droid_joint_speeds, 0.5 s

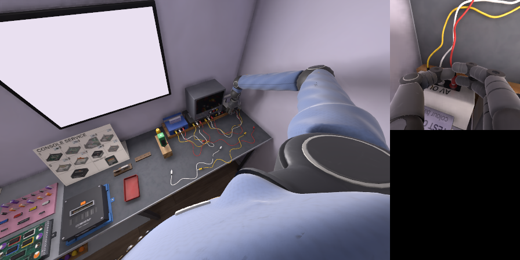R joints 69 65 -99 73 -57 -17 7, 735 -786 66, 11 -27 -96, 0 96 -27, 0, tips 0 -12 159, 15 3 159, -15 12 160. Torso joints 938. Base. Head -29 52. Camera 123 -47 927, 54 -29 -79, -48 -88 0

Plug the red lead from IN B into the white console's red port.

[0.01, -0.03, 0.01, -0.04, -0.01, 0.01, -0.01, 1.00, 0.000, 0.000, 0.000, 0.000, 0.000, 0.000, 0.000, 0.000, 0.000, 0.000, 0.000, 0.000, 0.000, 0.00, 0.00]
